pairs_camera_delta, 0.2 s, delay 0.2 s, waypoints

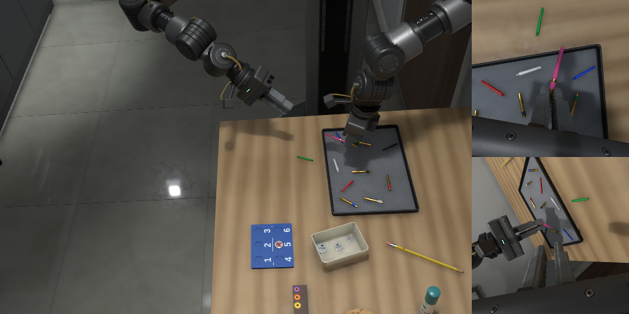R 128 -128 1366, 81 55 18, -42 34 84, 13. L 293 -42 1373, -10 58 81, 39 -72 57, 6. Camera 1106, -10 -65 -75

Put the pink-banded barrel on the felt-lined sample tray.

R: position x=+0 y=+0 z=+0 | L: position x=+33 y=+36 z=+26 rotation rx=-4.5 ry=+9.2 rz=-6.7 grip=-6
